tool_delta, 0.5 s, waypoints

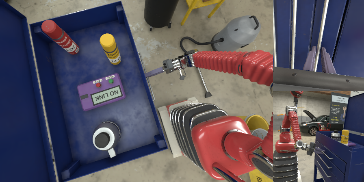R 65 680 190, -90 34 -27, -32 -94 -11, 17. Camera 1530, 0 99 14, 100 0 0

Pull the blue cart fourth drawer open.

R500494483500500500483
